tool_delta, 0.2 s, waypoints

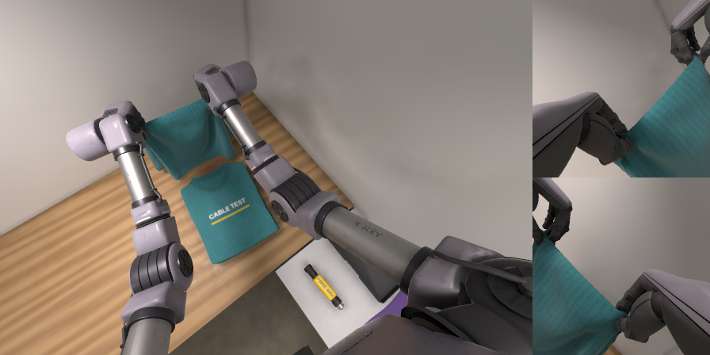R -189 597 511, -20 97 15, -70 -25 67, 2, tips 8 37 123, 21 51 126, 5 57 126, -11 47 122, -28 48 109. L -381 598 405, -2 97 25, 20 25 -95, 2, tips 19 -33 125, 21 -51 126, 5 -49 126, -11 -45 121, -28 -48 110. Base. Camera 1736, 0 93 36, 100 0 0

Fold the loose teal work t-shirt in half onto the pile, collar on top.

R500500499501501500498t513537481i498476488m500488493r500500500l500500500 L500499499500501500498t501459480i498524488m500512493r501503498l500499500 B500500499
